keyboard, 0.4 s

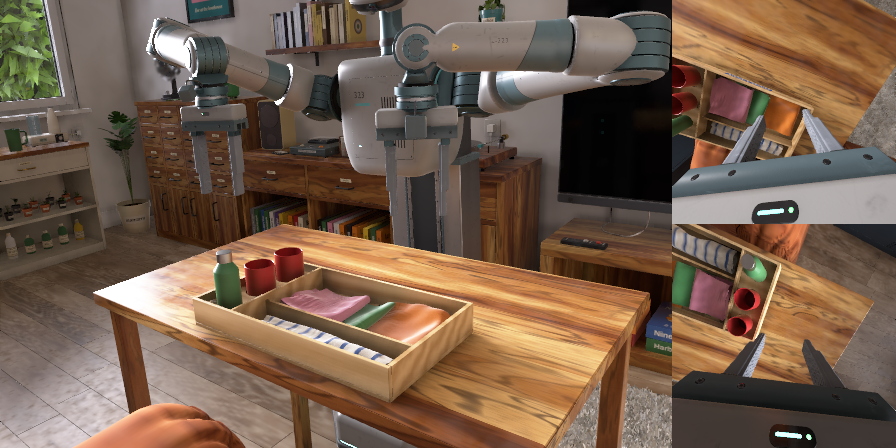R -248 237 1121, 0 100 -1, -90 0 44, 70. L 124 249 921, 0 100 0, 98 0 -18, 70. Base. Camera 460, -2 28 96, 100 6 0

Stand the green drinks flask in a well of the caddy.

R> a7 r6 w55 q4
